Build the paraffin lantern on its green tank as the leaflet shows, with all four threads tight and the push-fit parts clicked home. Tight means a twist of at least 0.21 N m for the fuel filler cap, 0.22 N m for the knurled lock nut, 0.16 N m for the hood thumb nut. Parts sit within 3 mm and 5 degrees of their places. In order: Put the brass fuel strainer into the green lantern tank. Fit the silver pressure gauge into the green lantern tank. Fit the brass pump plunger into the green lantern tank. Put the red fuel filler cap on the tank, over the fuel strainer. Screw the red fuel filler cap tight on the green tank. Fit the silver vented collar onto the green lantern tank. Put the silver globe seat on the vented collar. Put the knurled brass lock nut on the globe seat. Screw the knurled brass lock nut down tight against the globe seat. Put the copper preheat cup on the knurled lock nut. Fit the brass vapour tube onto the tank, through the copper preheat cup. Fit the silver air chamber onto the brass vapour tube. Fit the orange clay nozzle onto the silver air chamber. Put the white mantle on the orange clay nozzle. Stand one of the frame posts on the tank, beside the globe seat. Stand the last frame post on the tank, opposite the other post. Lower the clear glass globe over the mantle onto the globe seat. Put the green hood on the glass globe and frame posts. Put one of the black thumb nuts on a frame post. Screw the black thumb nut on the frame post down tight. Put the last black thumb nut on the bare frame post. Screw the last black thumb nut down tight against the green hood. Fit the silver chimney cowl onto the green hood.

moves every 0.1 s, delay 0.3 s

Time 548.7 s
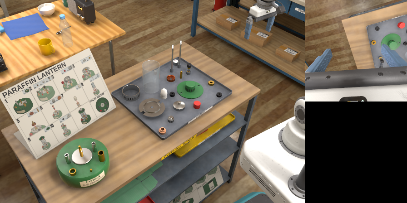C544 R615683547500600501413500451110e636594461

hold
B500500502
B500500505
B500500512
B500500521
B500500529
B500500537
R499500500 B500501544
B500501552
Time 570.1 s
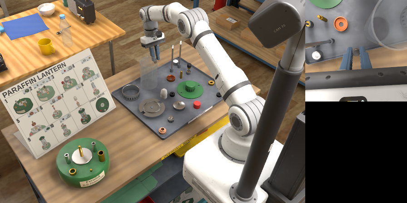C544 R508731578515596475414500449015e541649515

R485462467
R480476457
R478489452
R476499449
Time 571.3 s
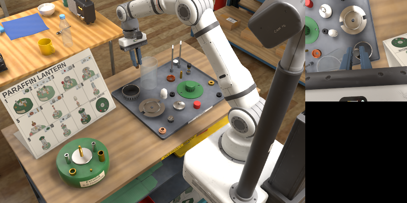C544 R485714528515596475414500449015e536619483

R476502450
R476502450
R477503449
R476502449
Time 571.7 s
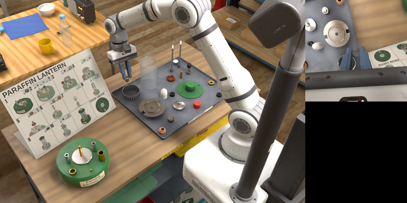C544 R473715504515596475414500449015e532615473

R476502449
R476502449
R477503449
R477503450
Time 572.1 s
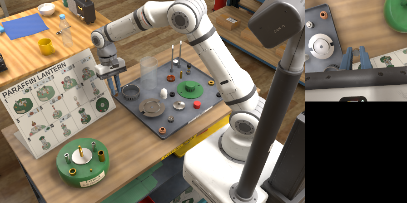C544 R463716483515596475414500449015e528614464

R476503450500501500500
R476502450
R476503449
R476503449
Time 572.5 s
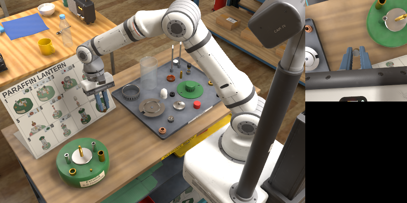C544 R454717464515596475414500449015e522615455

R476503449
R476502449
R477503449
R477507450
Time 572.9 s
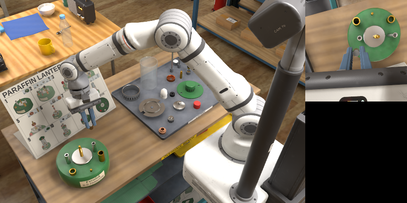C544 R444718443515596475414501449015e516619445

R478513454
R484522467
R491528480
R496525492
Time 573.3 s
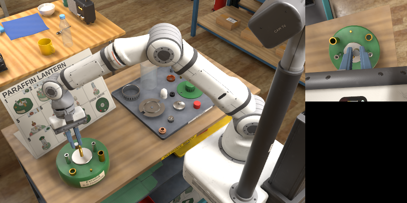C544 R434721422515596475414501449015e509626436

R498518497
R500509500
hold
hold
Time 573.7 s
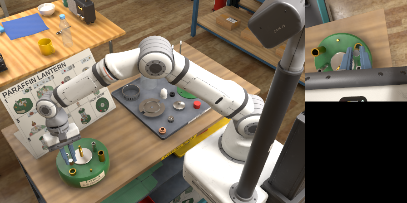C544 R431732417515596475414500450015e504631433

R500500500
R500501500
R500505498
R500509497
R499510497
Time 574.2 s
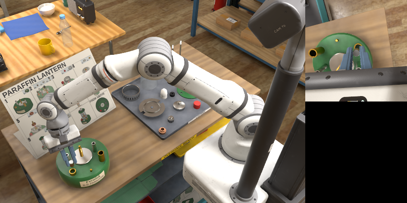C544 R431732417515596475414500450015e504632433

R499507497
R499503498
R500501499
hold
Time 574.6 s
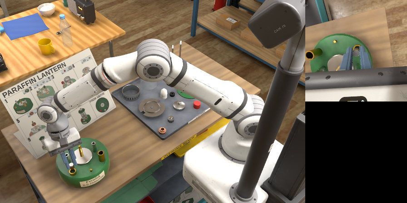C544 R431736416515596475414500450015e503633433

hold
hold
R500502500
R500504500
R500505500
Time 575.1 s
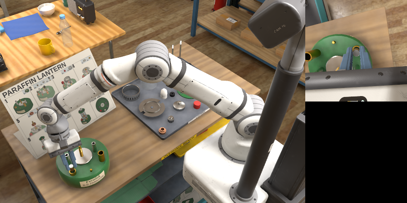C544 R431736415515596475414500450015e503634433

R500505500
R500505500
R500505500
R500505500
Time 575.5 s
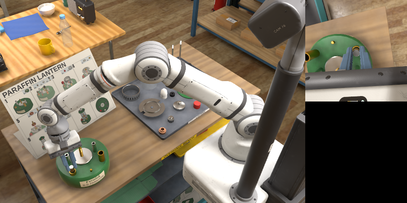C544 R431738415515596475414500450015e502635433

R500506500
R500505500
R500505500
R500505500
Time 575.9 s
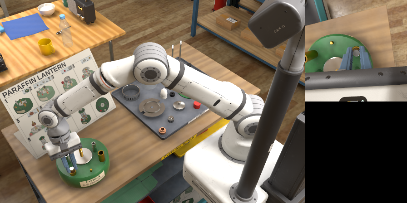C544 R431741415515596475414500449015e501636433

R500505500
hold
R499500500
R500500500
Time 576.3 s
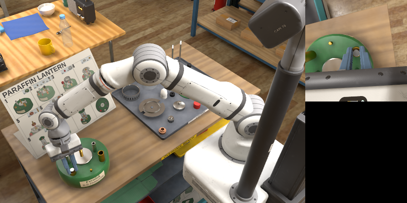C544 R431742415515596475414500449015e501636433

hold
hold
hold
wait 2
R500501500
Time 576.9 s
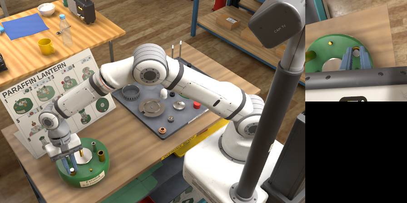C544 R431742415515596475414500450015e501636433

R500502500
R500503500
hold
R500504500
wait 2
R501503500
hold
R500503499
R499504499
hold
R499503500
R499503501
hold
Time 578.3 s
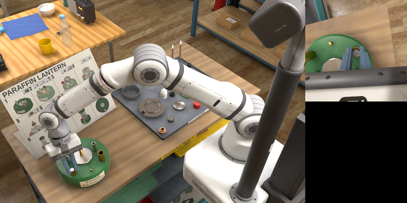C544 R431742415515596475414500450015e501637433

R500504502
hold
R501503502
R501503501
hold
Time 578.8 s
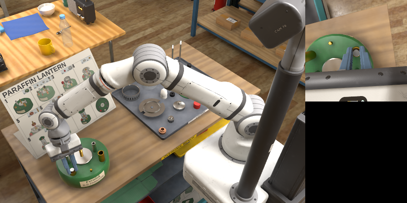C544 R431742415515595474414500450015e501637433

R502504500
hold
R502503499
R501503498
hold
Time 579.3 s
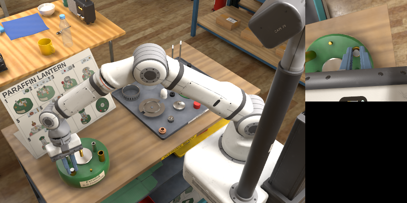C544 R431742415514596474414499450015e501636433

R500504497
R499503498
hold
R498504499
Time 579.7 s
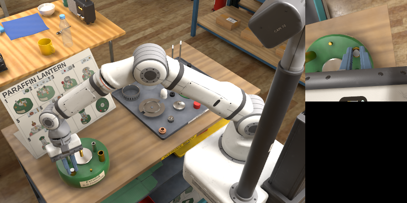C544 R431742415515596475414500450015e501636432

R497504500
hold
R497503500
R496503501
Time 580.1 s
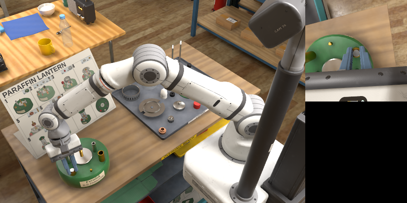C544 R431742415515596475414500450015e500637432

R496503502
R496503503
R497503503
R498503503
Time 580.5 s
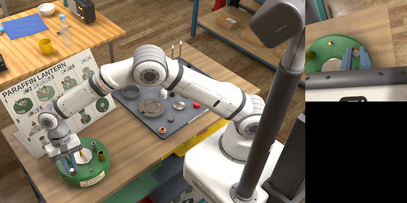C544 R431742415516595475414501449015e500637433

R498503501
R499503500
hold
hold
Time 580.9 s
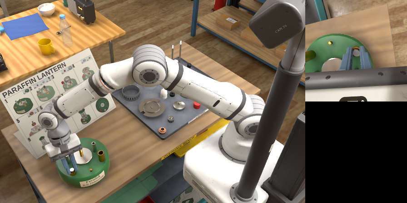C544 R430742415515595474414500449015e500637433

hold
R500504500
hold
R501503500
hold
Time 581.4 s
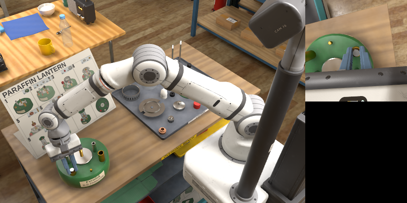C544 R431742415515596475414500450015e500637433

hold
R501504500
R502504500
R503504501
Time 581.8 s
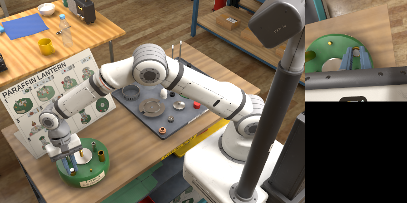C544 R431742415514596475414500450015e501636433

hold
R503503500
R504503499
R504504499
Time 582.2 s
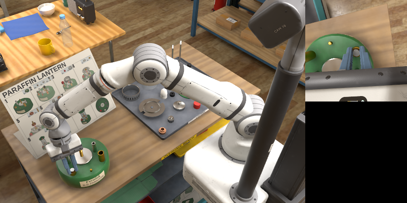C544 R431742415514596474414499450015e501636433

R505504499
R505503498
R506504497
R506504496
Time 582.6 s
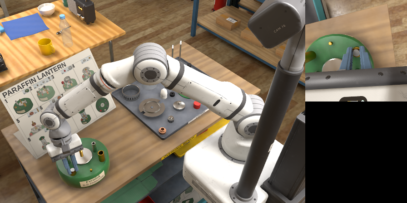C544 R431742415513596475414499450015e501635433

R500499500500500500500
hold
hold
hold
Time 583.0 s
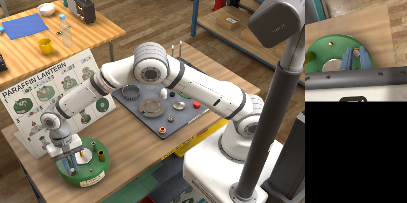C544 R431742415513596475414499450015e502635432

hold
R501496500
R501492500
R500488500
R500487500
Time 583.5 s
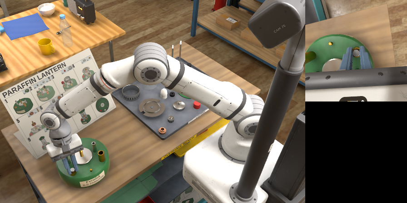C544 R431742415513596475414499450015e502635433

R500491500
hold
hold
R500500500497500498500
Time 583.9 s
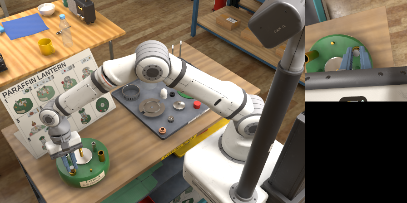C544 R431737415513596475414499450015e503633433

R500499500494500496500
R500499500490500494500
R500500500488500493500
R500499500488500492500
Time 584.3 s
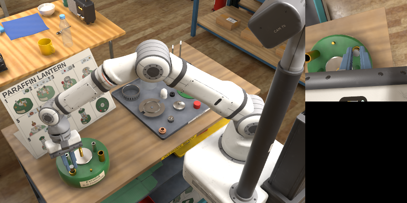C544 R431737415516594471413499450015e502634434

R500499501489500493500
R500499500492500495500
R500500500495500496500
R500500500497500498500
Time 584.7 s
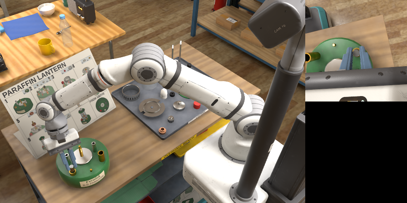C544 R431737415524587458414500450015e498641438

hold
R501499500
hold
hold
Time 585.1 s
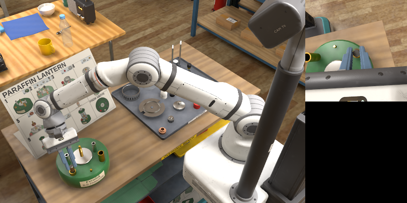C544 R431737415528583452414500450015e496644440

R500500500502500501500
R500500500505500503500
R500499499508500504500
R500499500510500505500
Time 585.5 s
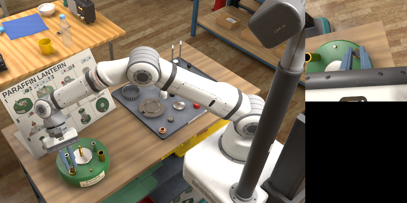C544 R431737415528584452413500450015e497643439

R500499500510500506500
R500499500509499506500
R500499500507500504500
R500499500505500502500
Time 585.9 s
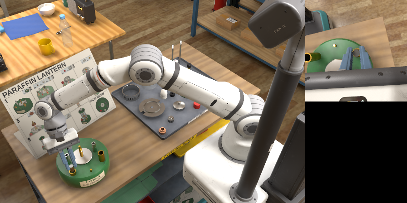C544 R431736415522590462413500450015e500638436

hold
hold
hold
R500500500498500499500
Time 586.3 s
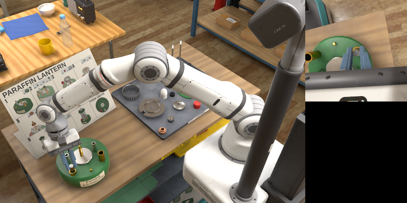C544 R431736415518594470414501450015e502635434

R500500500495500497500
R500501500492500496500
R500501500490500495500
R500500499490500494500
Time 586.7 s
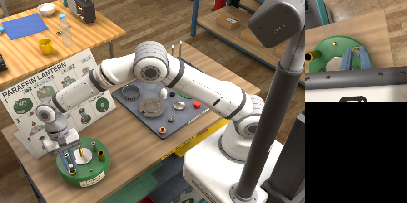C544 R431736415520593468414501450015e501636435

R500499500491500495500
R500500499493500496500
R500500500495500497500
hold
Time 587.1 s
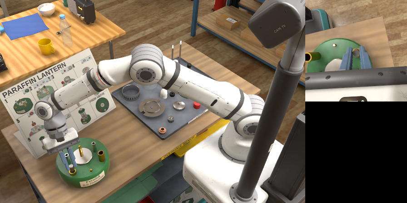C544 R431736415526586456414500449015e497642438

hold
hold
hold
R500502500
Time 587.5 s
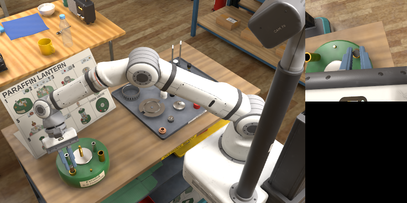C544 R431736415528583452414500449015e496644439

R500504500
R500505500
R500505500
R500505500
R500505500
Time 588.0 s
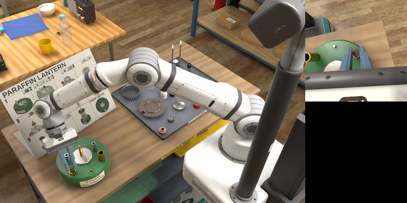C544 R431737415529583452414500449015e496645439

R500505500
R500507499
R500500500
R501499498
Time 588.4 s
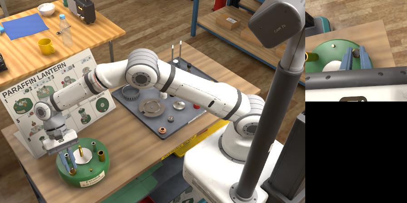C544 R431739415528583452414500449015e495646440

hold
hold
hold
hold
